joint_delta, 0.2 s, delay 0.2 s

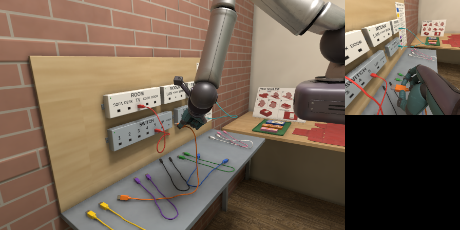R joints -20 56 20 111 84 -67 36, 515 129 1049, 66 5 -75, 7 -100 0, 3, tips 16 34 107, 19 59 110, 6 45 63, -10 43 56, -22 42 51. Torso joints 908. Base. Camera 79 723 1278, 61 -76 -24, -79 -62 -4

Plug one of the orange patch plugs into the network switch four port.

R532593469302490546375497t505526481i506472477m500500500r500500500l501500500 B500500500
